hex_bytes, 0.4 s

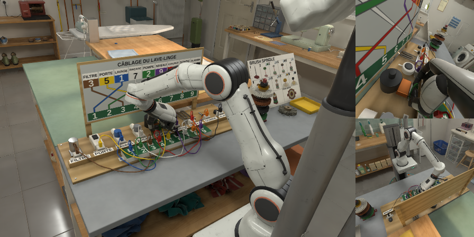R -42 690 1053, -9 97 21, 88 -2 47, 0, tips 24 51 154, 27 78 157, 9 63 94, -15 61 82, -31 59 74. Base. Camera 727, 3 51 86, 100 -6 0

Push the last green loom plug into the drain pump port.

8247F4755800800800EFC7F974D83C7E38B38367F87F48718067F583B7FC7E1858800800800
